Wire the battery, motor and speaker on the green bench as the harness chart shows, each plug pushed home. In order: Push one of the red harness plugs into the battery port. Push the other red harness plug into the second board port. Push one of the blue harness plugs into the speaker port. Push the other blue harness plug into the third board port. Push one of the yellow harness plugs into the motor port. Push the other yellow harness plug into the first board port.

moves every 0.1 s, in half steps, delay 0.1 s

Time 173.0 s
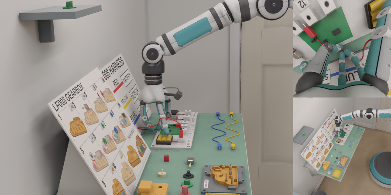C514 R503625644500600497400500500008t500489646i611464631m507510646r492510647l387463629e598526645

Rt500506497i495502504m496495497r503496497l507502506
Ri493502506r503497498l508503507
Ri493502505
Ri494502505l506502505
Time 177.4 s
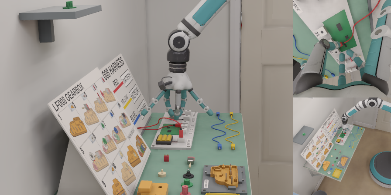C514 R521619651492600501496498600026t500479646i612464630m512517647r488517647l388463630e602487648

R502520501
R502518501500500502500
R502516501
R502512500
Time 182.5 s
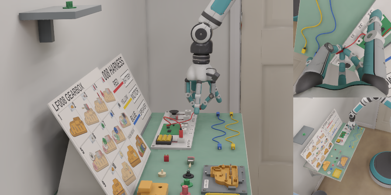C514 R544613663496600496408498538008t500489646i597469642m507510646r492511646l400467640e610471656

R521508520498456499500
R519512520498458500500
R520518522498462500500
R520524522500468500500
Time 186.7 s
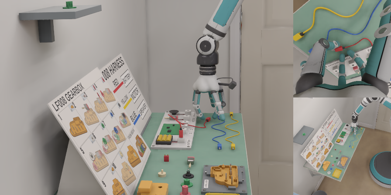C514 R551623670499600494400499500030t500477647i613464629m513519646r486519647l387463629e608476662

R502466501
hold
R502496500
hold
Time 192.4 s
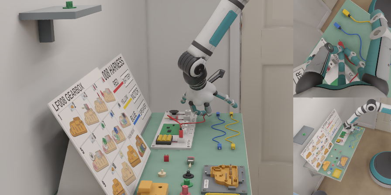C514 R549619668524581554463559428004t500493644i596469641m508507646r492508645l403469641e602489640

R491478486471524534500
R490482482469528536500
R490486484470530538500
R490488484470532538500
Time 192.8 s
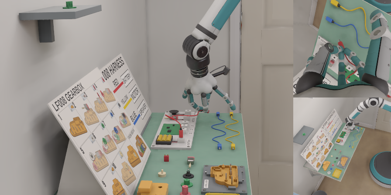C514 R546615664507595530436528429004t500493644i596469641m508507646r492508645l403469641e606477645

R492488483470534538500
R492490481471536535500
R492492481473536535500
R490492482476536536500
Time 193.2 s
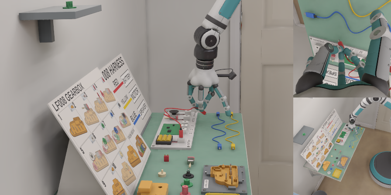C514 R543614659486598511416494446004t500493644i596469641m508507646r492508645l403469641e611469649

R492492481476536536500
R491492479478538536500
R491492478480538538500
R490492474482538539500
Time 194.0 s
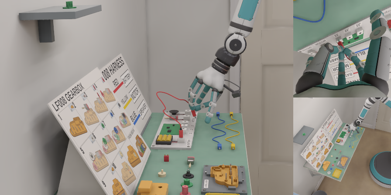C514 R536611648439579506421439502004t500493644i596469641m508507646r492508645l403469641e612467645

R478500474494520526500
R479506482498510517500
R484508492
R493508497
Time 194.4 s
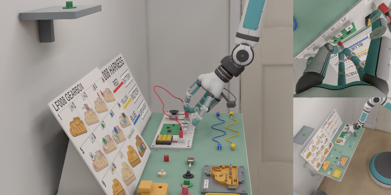C514 R531611644430571511430429510004t500493644i596469641m508507646r492508645l403469641e609471640

R498502500
hold
R502498501498500500500
R502498501
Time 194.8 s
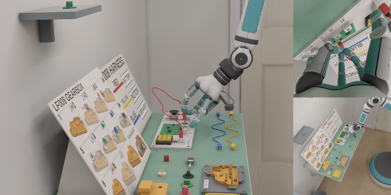C514 R530612644430571511430429510004t500493644i596469641m508507646r492508645l403469641e609472640

hold
hold
R499500502
R497502503
R497504503
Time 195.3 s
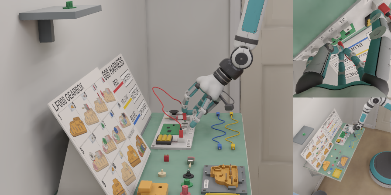C514 R530612644430571510430429511004t500493644i596469641m508507646r492508645l403469641e609472640

R499504502
hold
hold
hold
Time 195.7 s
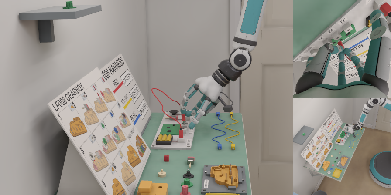C514 R530613644430571510430429511004t500493644i596469641m508507646r492508645l403469641e608473640

hold
R502498500
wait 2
R500502502
R500506502
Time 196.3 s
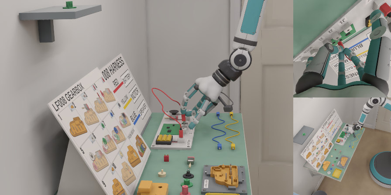C514 R530613644430571510430429511004t500493644i596469641m508507646r492508645l403469641e608473640

R502506501
R504506499
R506506499500500498500
R508506498499500496500
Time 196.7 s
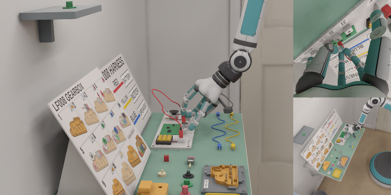C514 R530615644430571510430429511004t500493644i596469641m508508646r492508645l403469641e608475640

R510506498499500494500t500501500i499500501m496498498r504498498l502500501
R508506498501500494500i497501502l503501502
Ri495502503l504501502
R502502501500500498500i495502503l504501502
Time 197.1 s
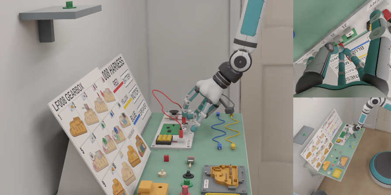C514 R531616643432573510428432511003t500494644i595469642m508508646r492508646l405469643e608474639

Rt500501500i496501502
Ri497501501m496497498l503501501
R502498501500500500500l503501501
hold
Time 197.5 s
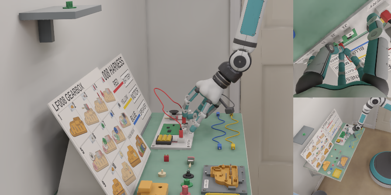C514 R531616643433573510428432511003t500494644i590471645m508508646r492508646l409470644e608474639

Rr505497498
hold
hold
Rt500495503i519494488m499502501r502502501l481494489
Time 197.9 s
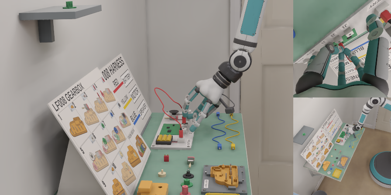C514 R531616643432573510428432511002t500494644i589471645m508507646r492507646l411471645e608474639

Rm498502501l481494488
R504504501499500496500i517494489r502502501l483495489
R507508503498500492500i509497494l490497492
R507510503498500492500t500499500i506498496m497499499r503499499l494498494
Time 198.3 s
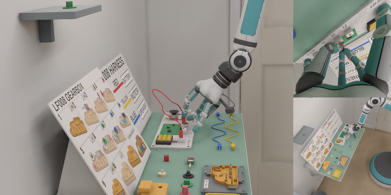C514 R531616643434574510427433511009t500490647i608465633m508511648r492511648l392465634e608474640

R507512503498500492500i504499497
R504516501m497497498r503497498
R504520501m497495497r504495497l496499496
R505522503m496493497r504494497l496499496
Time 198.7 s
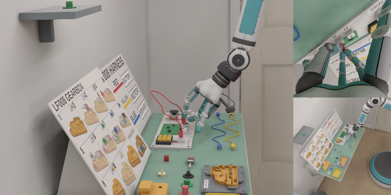C514 R532617643436576510425435512013t500489646i612464630m508514649r492514649l391465633e608474640

Rm496492496r504492496
Rm496490496r504490496
Rm495489495
Rm495488495r505489495
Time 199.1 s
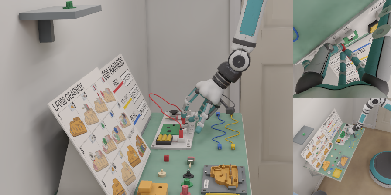C514 R532617644435575510426434512013t500489646i613464629m508514649r492514649l391465632e607475640

Rm495487494r505488494
R506520501m495486494r505487494
Rm495486493r506487493
R513522501500500490500m494486493r506486493
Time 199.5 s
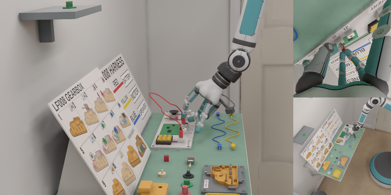C514 R531617643435575510426434512011t500489646i613464629m508512648r492512648l391465632e607475640

R515524501499500488500m494486492
R515524501m493486492r506486493
R513520501498500492500m493487492r507488493
hold
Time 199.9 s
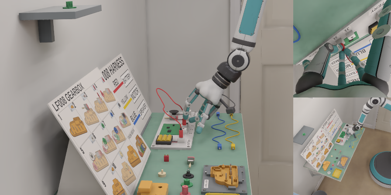C514 R532618643437577510424436512008t500489646i613464629m508510648r492510648l391465632e608474640

hold
Rm492487491
Rr508487492
Rm491486491
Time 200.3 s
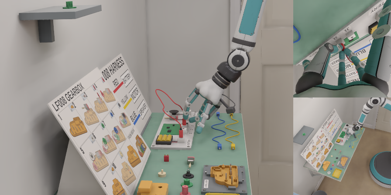C514 R532618643437577510424436512008t500489646i613464629m508510648r492510648l391465632e608474640

R511518502t500497500m493488491r506489492
R509514502t500494500m495492491r504493492
R509508502t500491500m497495491r502496492
R507502503m498497492r501497493
R504494501t500496500m498498494r501499495
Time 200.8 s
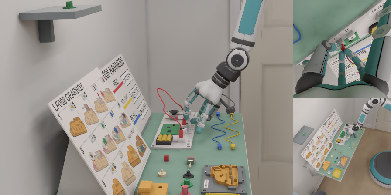C514 R533618643439578509423438512010t500481646i613464629m507507641r493507641l391465632e608474640

R500486502m503506503r497506503
R504484501m504508506r496509506
R512480499m504508506r496508506
R520476499501494496500m503505504
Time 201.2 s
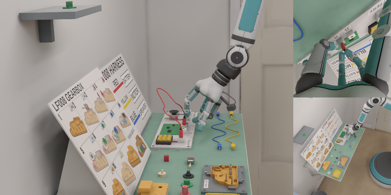C514 R534615643439579509422438512020t500480646i613464629m510514645r489514645l391465632e609471640

R534472506505480486500
R541474517509466477500
R541484534514460470500
R534494550517456467500
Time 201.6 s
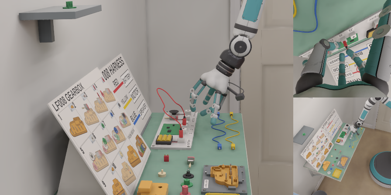C514 R542611646450587503414450491024t500480646i613464629m512516647r488516646l391465632e614463645

R527500553521454466500
R522502552525452465500
R521502546527452467500
R521500546530452468500
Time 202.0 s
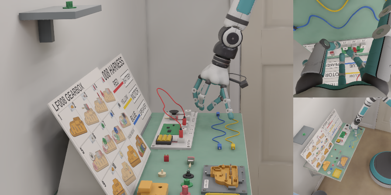C514 R547612657472596505414477454024t500480646i613464629m512516647r488516646l391465632e615463650

R520500543532452468500
R520502541532454468500
R519504537533454468500
R519502537535456467500
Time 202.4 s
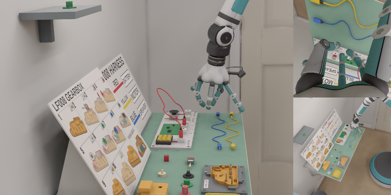C514 R552612666490597520435509425024t500480646i613464629m512516647r488516646l391465632e613465650

R519502537537456467500
R519504539537458467500
R522506540539460466500
R524506542538464469500
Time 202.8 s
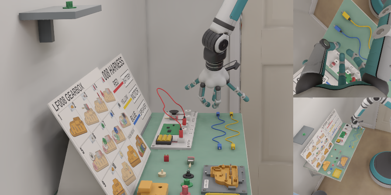C514 R557613677505587548471548417024t500480646i613464629m512516647r488516646l391465632e609471646

R527510543534470471500
R524514542528476477500
R517520531516488488500
R512520518505496497500
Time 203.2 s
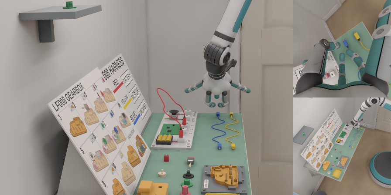C514 R561616684508578562490563423024t500480646i613464629m512516647r488516646l391465632e606478645

R508514508
hold
hold
R502508500
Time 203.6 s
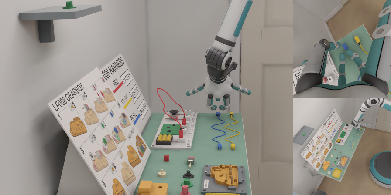C514 R562617685508578563490563423024t500480646i613464629m512516647r488516646l391465632e605479646

R502518501
R500526502
R500526502
R500524502
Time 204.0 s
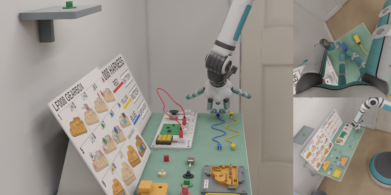C514 R562623685508578563490563423024t500480646i613464629m512516647r488516646l391465632e604483646

R502518501
R502512500
R502508500t500501500m499499500r501499500
R500506500t500504500m497496500r503497500
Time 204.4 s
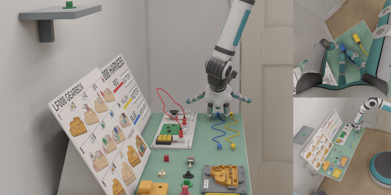C514 R562626685508578563490563423021t500480646i613464629m512514646r489514646l391465632e603486646

hold
R502504501t500504500m497498501r502498501
Rt500504500m497497500r502498501
R502504501t500504500m498500500r501500501
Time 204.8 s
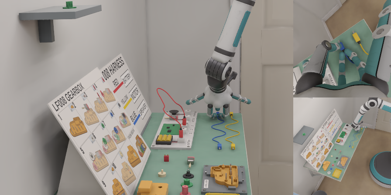C514 R562626685508578562490563423011t500485646i613464629m509510646r491510646l391465632e602486646

Rt500501500m499501500
Rt500503498i499500501m497498499r503499499l498499498
Rt500505497i496501504m496497498r504498498l501500501
Ri494502505l503501502
Ri494502506m496498498l503501503
